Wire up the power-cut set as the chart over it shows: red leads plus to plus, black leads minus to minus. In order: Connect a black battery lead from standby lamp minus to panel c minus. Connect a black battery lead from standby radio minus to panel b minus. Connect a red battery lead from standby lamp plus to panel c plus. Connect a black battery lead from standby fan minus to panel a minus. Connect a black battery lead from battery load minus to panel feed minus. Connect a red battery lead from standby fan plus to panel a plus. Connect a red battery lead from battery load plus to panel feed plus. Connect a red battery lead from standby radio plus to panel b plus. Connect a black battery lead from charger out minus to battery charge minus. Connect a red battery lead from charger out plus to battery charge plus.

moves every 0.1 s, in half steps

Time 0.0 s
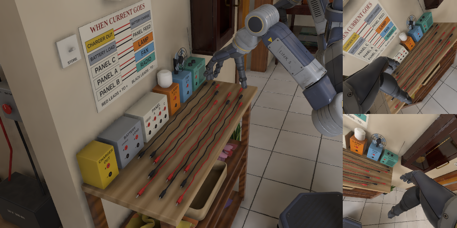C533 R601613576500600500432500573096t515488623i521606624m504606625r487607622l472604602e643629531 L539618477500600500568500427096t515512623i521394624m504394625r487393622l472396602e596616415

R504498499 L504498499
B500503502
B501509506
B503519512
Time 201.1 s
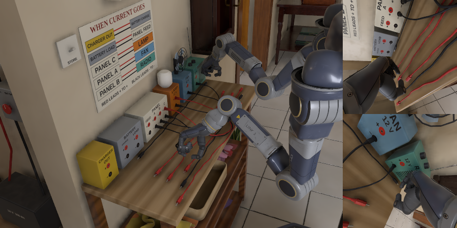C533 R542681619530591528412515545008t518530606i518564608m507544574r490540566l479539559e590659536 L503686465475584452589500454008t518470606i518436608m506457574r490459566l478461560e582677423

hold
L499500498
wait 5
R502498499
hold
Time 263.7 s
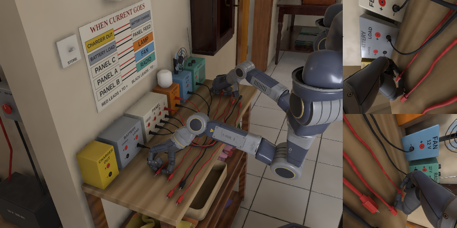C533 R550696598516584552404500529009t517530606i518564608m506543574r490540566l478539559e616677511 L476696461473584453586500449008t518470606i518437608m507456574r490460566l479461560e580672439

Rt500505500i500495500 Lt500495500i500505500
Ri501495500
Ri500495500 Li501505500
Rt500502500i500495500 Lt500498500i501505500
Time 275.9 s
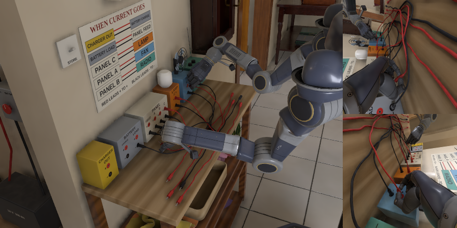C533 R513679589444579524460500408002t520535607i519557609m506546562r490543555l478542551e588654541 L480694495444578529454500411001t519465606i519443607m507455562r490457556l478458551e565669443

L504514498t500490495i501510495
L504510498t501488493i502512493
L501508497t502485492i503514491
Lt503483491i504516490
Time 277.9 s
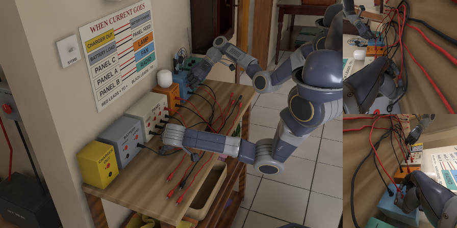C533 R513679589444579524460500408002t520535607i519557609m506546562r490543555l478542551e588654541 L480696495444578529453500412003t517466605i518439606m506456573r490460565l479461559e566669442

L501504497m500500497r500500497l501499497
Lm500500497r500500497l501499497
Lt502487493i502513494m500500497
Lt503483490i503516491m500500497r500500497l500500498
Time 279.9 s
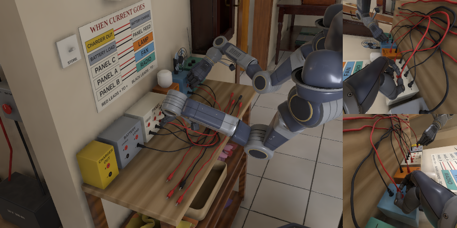C533 R513679589444579524460500408002t519535607i519557609m506546562r490543555l478542551e588654541 L483673507445578529453499411001t517464607i519442608m506454562r490457555l478458551e562662453

L514508552
L503516541
L491524525t502489494i501509495
L482526514t502490494e493492508
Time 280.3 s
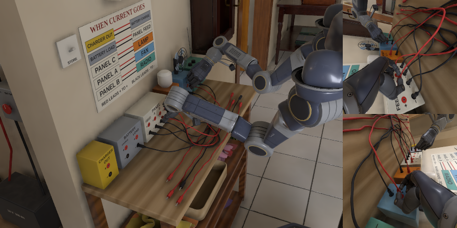C533 R513679589444579524460500408002t519535607i518557609m506546562r490543555l478542551e588654541 L484676517445578528454499411001t517464607i519442608m506454562r490457555l478458551e562661454

L483522507
L488514504
hold
L499500498
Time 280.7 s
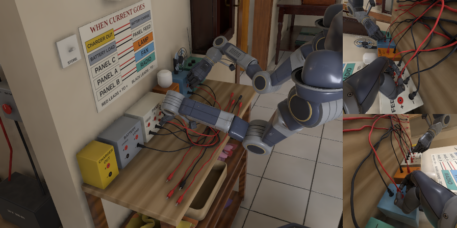C533 R513679589444579524460500408002t519535607i518557609m506546562r490543555l478542551e588654541 L481680518445578529453500411001t518465607i519442608m506454562r490457555l478458551e561660455

hold
hold
hold
R498498501506500511500
R496496502510500519500
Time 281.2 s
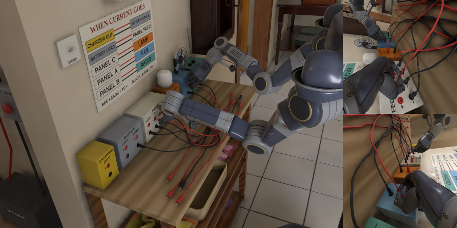C533 R513679589441577525461500408002t519535607i518557609m506546562r490543555l478542551e589655540 L481680518444578529453500411001t518465607i519442608m506454562r490457555l478458551e561660455

R496496500510500524500
R492496502509500522500
R488498504507500514500
R485496506
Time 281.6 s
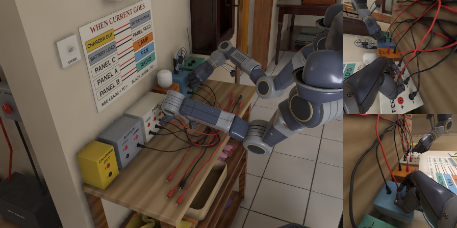C533 R512678590431566530461500408001t519535607i518557609m506546562r490543555l478542551e591659537 L481680518444578529453499412001t518465607i519442608m506454562r490457555l478458551e561660455

R483496507
R483498507
R488498507
R489498506
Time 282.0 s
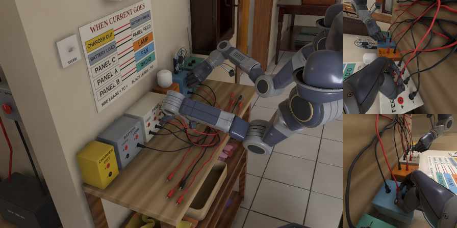C533 R510678591431566529461500408001t519535606i518557609m506546562r490543555l478542551e590658538 L481680518444578529453500411001t518465607i519442608m506454562r490457555l478458551e561660455

R489498506
hold
R493500504
R496500502
hold
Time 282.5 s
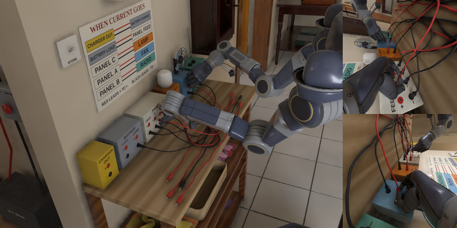C533 R510678591431566530461500408001t519535606i518557609m506546562r490543555l478542551e590658538 L481680518444578529453500411001t518465607i519442608m506454562r490457555l478458551e561660455

hold
hold
hold
hold
Rt500520488i505480485 L497496495499512498500
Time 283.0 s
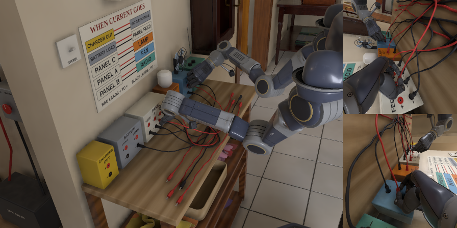C533 R510678591431566530461500408001t519536606i518557609m506546562r490543555l478542551e590658538 L481680518445578529452499412001t518465607i519442608m506454562r490457555l478458551e561660455

L495492494498524496500
L493494499501518497500t501489494i501509494
L494500505t501490495i501509495
L497504506
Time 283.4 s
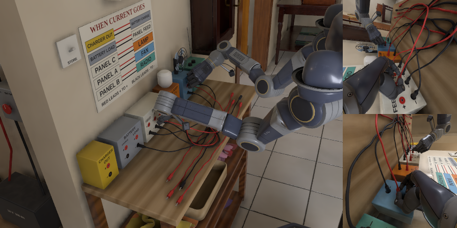C533 R510678591431566530461500408001t519536606i518557609m506546562r490543555l478542551e590658538 L480679519449579535444500417002t518465607i518442608m506454562r490457555l478458551e556657456

L496502505
L495500503
L494498501
L493498499
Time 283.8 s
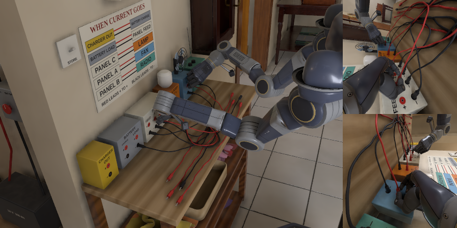C533 R510678591431566530461500408001t519536606i518557609m506546562r490543555l478542551e590658538 L479679519450579535444500417002t518465607i518442608m506454562r490457555l478458551e555657456

Lt501488493i502510494
L496498500500500500500t501486492i502512493
Lt501484490i503514491
Lt502482489i504516490
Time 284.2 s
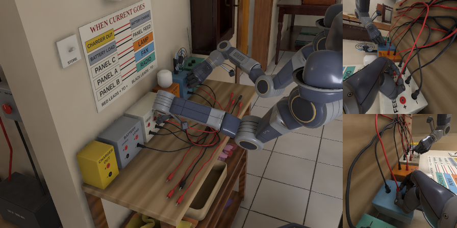C533 R510678591431566530461500408001t519536606i518557609m506546562r490543555l478542551e590658538 L479679520450579535443500418002t518465607i518442607m506454562r490457555l478458551e555656457

Lt502480487i504517489
L497498499501500502500t502479486i504518488
L496498500505500509500
L494500501509500513500
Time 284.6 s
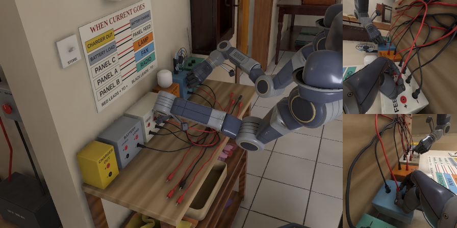C533 R510678591431566530461500408001t519536606i518557609m506546562r490543555l478542551e590658538 L478679520447576536443500418001t518465607i518442607m506454562r490457555l478458551e556657456

Rt499519488i505479484 L492500502513500516500
L490498503511500517500
L486498503508500511500
L482496505
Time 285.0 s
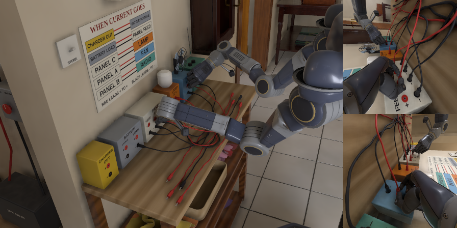C533 R510678591431566530461500408001t518536606i518557609m506546562r490543555l478542551e590658538 L477679520441569541443500418001t520464607i519442607m506454562r490457555l478458551e558660454

L480498506
L483498507
L485498506
L484498504
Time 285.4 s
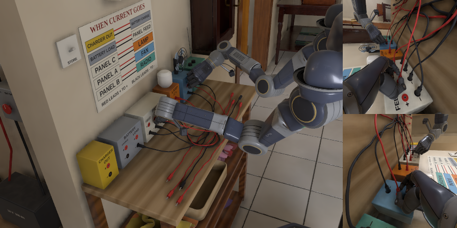C533 R510678591431566530461500408001t518536606i518557609m506546562r490543555l478542551e590658538 L476679521441569542443500418001t521464606i519442607m506454562r490457555l478458551e557659454

L484498504501498502500
hold
L488498504
L492498502
hold
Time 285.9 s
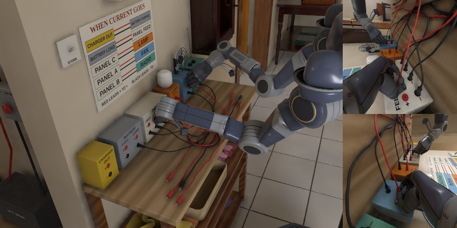C533 R510678591431566530461500408001t518536606i518557609m506546562r490543555l478542551e590658538 L476679521440569541443500418001t521464606i519442607m506454562r490457555l478458551e557659454

hold
L488498504
L484498504
L482498505
L479498507
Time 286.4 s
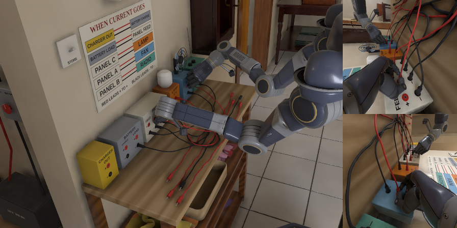C533 R510678591431566530461500408001t518536606i518557609m506546562r490543555l478542551e590658538 L475679521441569541443500418001t522464606i519442607m506454562r490457555l478458551e557659454

hold
hold
L488498504
L490500503e501494506
L492500502
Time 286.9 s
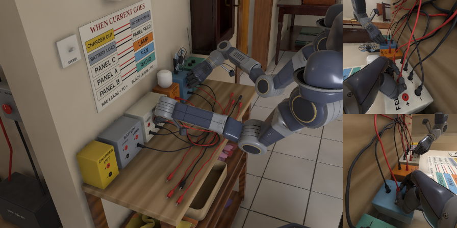C533 R510678591431566530461500408001t518536606i518557609m506546562r490543555l478542551e590658538 L475679521440569541443500418001t522464606i519442607m506454562r490457555l478458551e557659455

hold
hold
R496500502t500510495i503488493 L494500501t499489494i502510495
R497500499t500501500i500499500 L496500500t501500500i500501500
R499498498t500498500i500501500 L499498498t500502500i500499500
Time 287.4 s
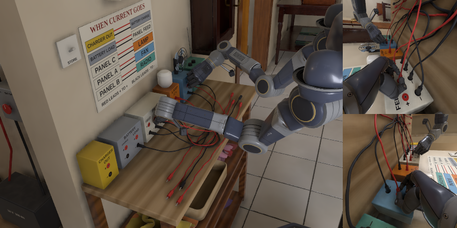C533 R510678590431566530461500408001t518535606i518557609m506546562r490543555l478542551e590658538 L475679521440569541443500418001t523464606i519442607m506454562r490457555l478458551e557659455

R501496497t500497500i500503500 L503496496t500503501i499497500
R506492495t500495501i499505500 L510490493t499504500i499496500
R513486491t500495501i499507500m500499503r500499502l500499501 L517480489t500503500
R523476488500504500500t500498500i499505499m500498507r501496504l501497503 L522474477500492500500t498502500i500498500m500501504r500501502l500501501
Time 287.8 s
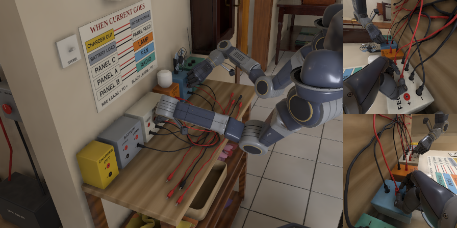C533 R511676590431566530460500408008t518531607i518562609m506545563r490543556l478542551e591659537 L476677520440568541443500418007t522468606i518438607m506454562r490457555l478458551e559660454

R532472488497508499500i500502499m500498507r500499505l500499504 L521476467501484497500t497501500m500502507r500502506l501502505
R537480492495518498500m500499507r500499503l500499503 L518486457502474495500t496501500m500502507r500501505l500502504
R538492496495528498500m500500505r500501505l501499506 L512494451502466495500m500501507r500501507l501501506
R541498497495532498500m500500502 L509498448502464495500m500500505
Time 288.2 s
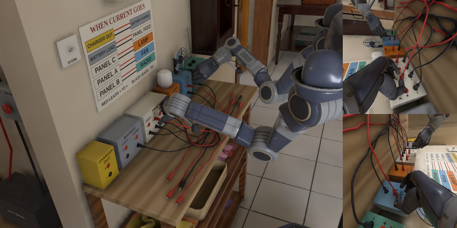C533 R519673589436567537449498414008t518531606i518564608m506543572r490541561l478539556e594663532 L480673511435570530460502409007t519469606i518437607m506457570r490459561l478460555e566665450

R543496500494534497500m500500502 L509498448502464495500m500500502r500501504l501501504e538518482
R543496500494534497500r500500502 L509498448502462495500t499500500m500500502l500500502
R540498499495534498500 L509498448502462495500r500500501l500500501
R540498499495534498500r500499501 L509498448501462493500
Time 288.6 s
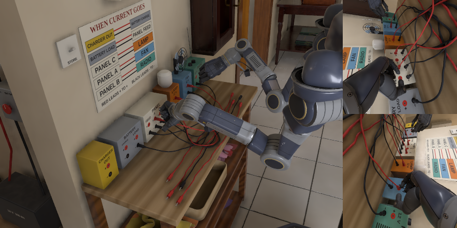C533 R528673590448570549428496430008t518531606i518564608m506543574r490541565l479539559e600669524 L482673500432573513487505401007t518469606i518437607m506457574r490460565l479461559e575669445

R540498499494534497500r500499501 L507498449499464494500
R541498501494534497500 L507496449500464496500
R541498501494534497500e515512472 L508498446502462495500
R540496499494532497500e513510473 L509498448502462495500
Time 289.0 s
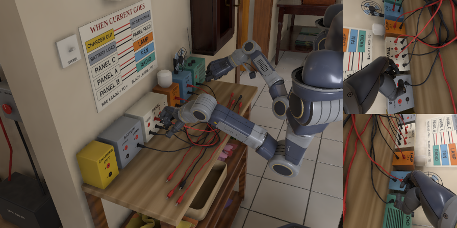C533 R538673591464574557413494451008t518531606i518564608m506543574r490540566l479539559e604673518 L483673488435576494515506401007t517469606i518437607m506457574r490460566l479461559e580672441

R539496502495532498500 L507496449501462493500e521500498
R539500502495534498500 L506496447501462493500e519498501
R539504502494534497500 L507498449502464495500e515500499
R537506501494534497500 L507502449500464496500
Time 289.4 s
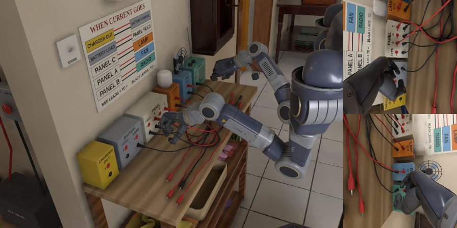C533 R547673592480578560403494475008t518531606i518564608m506543574r490540566l479539559e608675513 L485673476442579478542506409007t517469606i518437607m506457574r490460566l479461559e584672439

R532508501494534497500 L505504450501462493500
R532514501494534497500 L504508453501462493500
R530518502495534496500 L505516457501464493500
R528524501495532496500 L504524460500464496500
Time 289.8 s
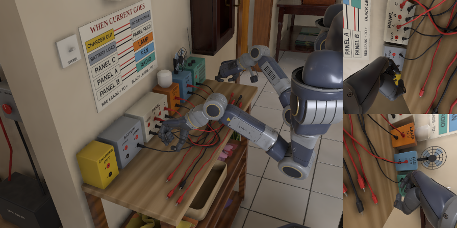C533 R555676592498581559400496501008t518531606i518564608m506543574r490540566l479539559e612676509 L486675466455582464566504425007t517469606i518437607m506457574r490460566l479461559e586672439

R525526500495532498500 L505530461500462496500
R525530500495534498500 L504534464502462495500e511496508
R523530501494534497500 L501538468502464495500
R519524501495526498500 L501532477500472496500
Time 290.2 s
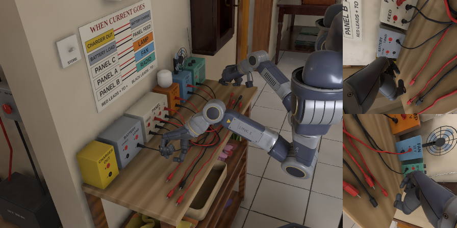C533 R560683593514583554403499526008t518531606i518564608m506543574r490540566l479539559e616677506 L487683458469583454584501446007t517469606i518437607m506457574r490460566l479461559e589672439

R513516500497516499500 L502522483500482496500
R508508498499508498500 L503510489501490497500
L502502495
hold
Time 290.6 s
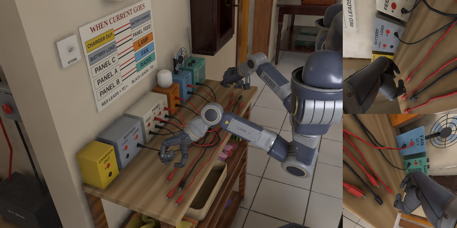C533 R562685593518584551406500534008t518531606i518564608m506543574r490540566l479539559e617677505 L488686455475584452589500454007t517469606i518437607m506457574r490460566l479461559e589671440

hold
hold
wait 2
R503512505500502500500 L501504497
R505524513 L499512494
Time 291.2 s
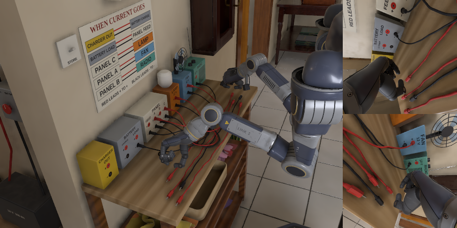C533 R562687594519584551406500534008t518531606i518564608m506543574r490540566l479539559e617677505 L488686455475584452589500454007t517469606i518437607m506457574r490460566l479461559e589672440

R507532512 L498518492
R505532506 L498522492
R502532499 L498524492
R499528494 L498524492
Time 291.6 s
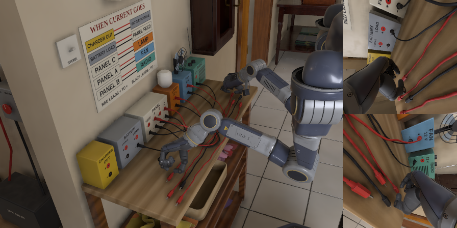C533 R563695595519584551406501534008t518531606i518564608m506543574r490540566l479539559e620678504 L487692454475584452589500454007t517469606i518437607m506457574r490460566l479461559e588673436

R494514485 L499520494
R491504478 L500518496
R487500484 L500512496
R485498497 L501508497
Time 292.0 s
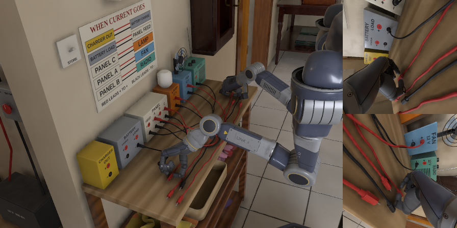C533 R561696592519584551406500534008t518531606i518564608m506543574r490540566l479539559e622678503 L487695453475584452589500454007t517469606i518437607m506457574r490460566l479461559e588674433

R488500504 L502506499
R495502503 L502506499
R502502499 L501504497
L501502497
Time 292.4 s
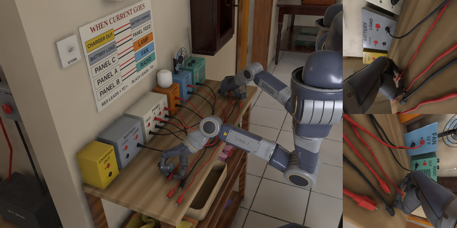C533 R559696593519584551406500534008t518531606i518564608m506543574r490540566l479539559e620678504 L487696453475584452589500454007t517469606i518437607m506457574r490460566l479461559e588674432

R504502498
R504502498 Li499499501
hold
hold
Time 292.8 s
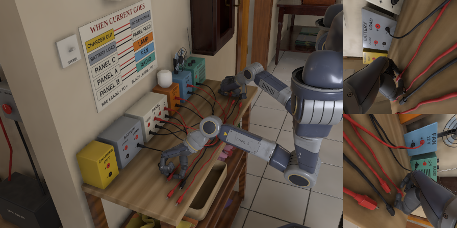C533 R559696593519584551406500534008t518531606i518564608m506543574r490540566l479539559e621678504 L487696453475584452589500454007t517469606i518437607m506457574r490460566l479461559e588674432

Rt500504500i500496500 Lt500496501i500503501
Ri501495500 L502502499t500495500i500504500
Rt500504500 Li500505500
Ri501495500 Li501505500
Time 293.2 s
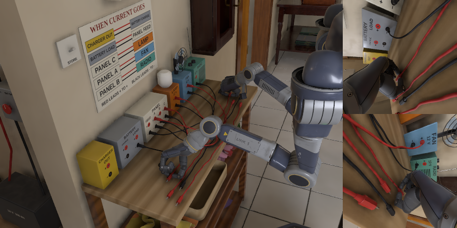C533 R559696593519584551406500534002t518534606i518560607m506543574r490540566l479539559e621678504 L487696453475584452589500454002t517465606i518440608m506457574r490460566l479461559e588674432

Ri500495500 Li500505500
Rt500497500i499500500 Lt501500499i501503499
Rt501505496i501494496m500500499r500500499l500501499 L501504497t501492494i502509494m500500498r500500498l500500498
R504504498t502514492i503488492m500500497r500500497l500500498 Lt502484490i503515490m500500497r500500497
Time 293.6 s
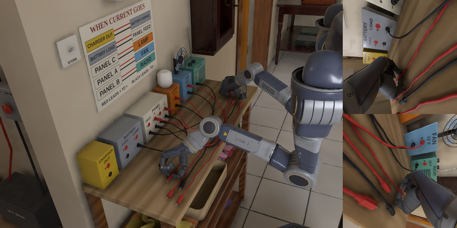C533 R560696593519584551406500534001t518534605i519558607m506543573r490540565l479539559e621678504 L487696453475584452589500454001t518465605i519442607m506457573r490460565l479461558e588674432

R502502499t503519489i504483490l501500497 Lt502482489i503516489m500500497l501500497
R501496497i502484490m500500497r500500497l501500497 L502496499t502481489i503518489m500500497r500500497
R501492497t503518490i500483490m500500497r500500497 L502490499m500500497r500500497l501499498
R500476500t503517490i503483490m500500497r500500497l500500498 L502476499t502483490i502517490m500500497l500500498
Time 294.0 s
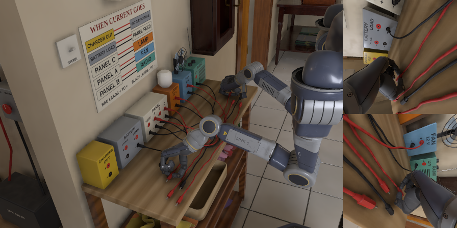C533 R559695593519584551406500534001t518535606i518558607m506543569r490540561l479539556e620678504 L487695453475584452589500454000t518465606i519442608m506457569r490460561l479460555e588674433

R502466499t502513493i503487493m500500497r500500497l500500498 L502466499t502487493i502513493m500500497r500500497l500500498e501490524
R504458498t501509495i502492496m500500497r500500497l500500498 L502460499t501491495i501509495m500500497l500500498e500488530
R502458499t500509495m500500497l500501498 L501460497i501508495m500500497r500499497l500499498e499488528
R502474499m500500497r500501497l500501498 L501474497t501491495m500500497l500499498e499492519
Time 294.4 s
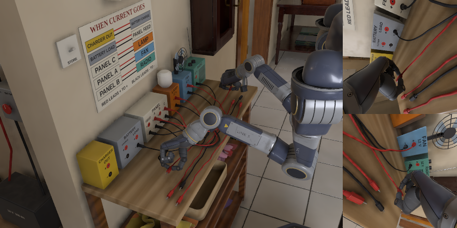C533 R560687593519584551406500534001t518535606i519558608m506543565r491540558l479540553e617677505 L487687453475584452589500454000t518465606i518442608m506457565r491459558l479460553e588672438

Lm500499498l500499498
Lm500499498r499499499
Rm500501499r499501499l500501499 L501498497
hold
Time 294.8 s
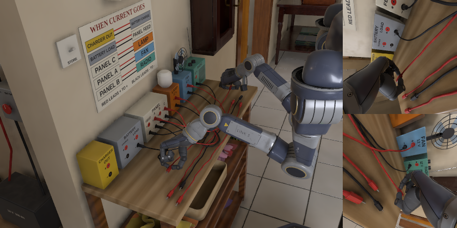C533 R560687593519584551406500534001t518535606i520558608m506544564r490541556l479541551e617677506 L487686453475584452589500454001t518465606i518442608m506456563r490459557l478459551e588672439

Lm500499499r500499499l500499499
Rm500501499r500502499l500501500
hold
hold
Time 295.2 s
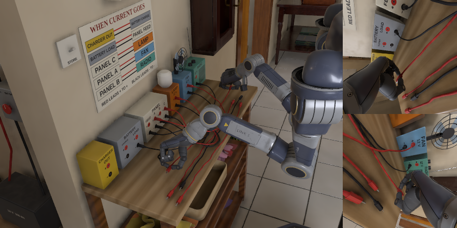C533 R560687593519584551406500534001t518535606i520558608m506545563r490543556l478542551e617677506 L487686453475584452589500454001t518465606i518442608m506455562r490458556l478458550e588672439

hold
hold
hold
hold
hold
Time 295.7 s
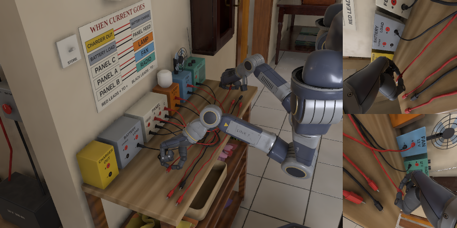C533 R560687593519584551406500534001t518535606i520558608m506545563r490543556l478542551e617677506 L487686453475584452589500454001t518465606i518442608m506455562r490458556l478458550e588672439

R514492493506506499500 L517494489495500503500
R529486487512514496500 L534486478488500507500
R551482476515518494500 L554484465484500508500i502509495r500499500
R567482469516518492500t501510494i501490494 L567484456484500508500t500488494i502511494
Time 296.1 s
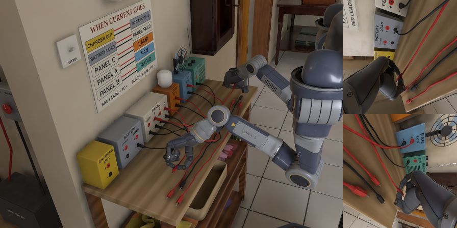C533 R566684590525580555409500542001t518535606i520558608m506545563r490543556l478542551e623678503 L493684449472579446589500454001t519465606i518442608m506455562r490458556l478458550e590675428

R574484464516510492500t501513493i501488493 L568486458486500507500t501486492i503513492
R573488462514504493500t502515491i502486491 L564488462488498507500t500484491i503515491e426508358
R578492459512502493500t502518489i503484489 L564492462488498504500t501481489i504517489e423492378
R585490455514500493500t502519488i504482488 L573494457488498504500t501481488i504518488e446482402
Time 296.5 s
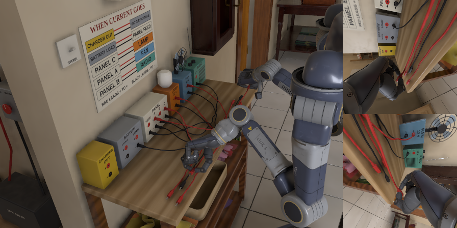C533 R582681582532572562411500547002t518535606i518558608m506545563r490543556l478542551e643676496 L507681441467572439588501453001t518465606i519442608m506455562r490457556l478458550e576677397

R570474457516496492500 L570484461487500505500t502480487i504519487e476482436
R524448465518488491500 L549466472483506507500e501494477
R477436469518480491500 L516452492481512508500e515506512
R439444466514474493500i504483489 L482446514483516507500e524514542
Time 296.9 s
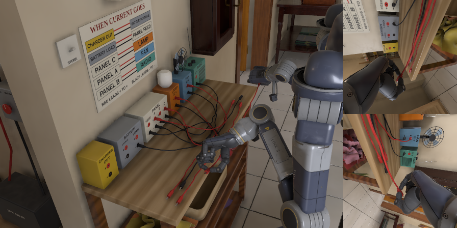C533 R588671574530561574408499538001t518535607i519558608m506545562r490543556l478542551e657672493 L517674436459562433586501448001t518465606i518442608m506455562r490457556l478458550e574675389

R423460457509470495500t501516490i503485490 L464452526488522506500t501481488i504518488
R418480446504468498500t501512493i503489493m500500499l500500499 L466470525495528503500t501484491i503515491
R420492438500468500500t500509495i501492495 L470484520498530501500t501482489i504517489
R421494435500466500500i500492495 L470490520500532500500t501481488i504518488
